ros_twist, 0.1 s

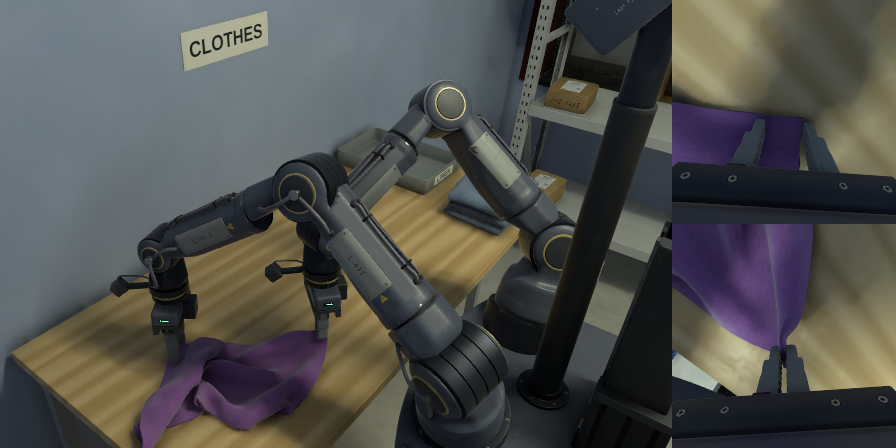R 359 134 58, -3 1 -100, 76 -64 -3, 5. L 574 308 20, -3 4 -100, 62 -79 -5, 41. Base. Camera -135 801 842, 48 -68 -55, -80 -59 3

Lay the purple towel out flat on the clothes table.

right_twist: {linear: {x: 0.000, y: 0.000, z: 0.000}, angular: {x: 0.00, y: 0.00, z: 0.00}}
right_gripper: {position: 0.006}
left_twist: {linear: {x: 0.000, y: 0.000, z: 0.000}, angular: {x: 0.00, y: 0.00, z: 0.00}}
left_gripper: {position: 0.042}
cmd_vel: {linear: {x: 0.000, y: 0.000}, angular: {z: 0.00}}
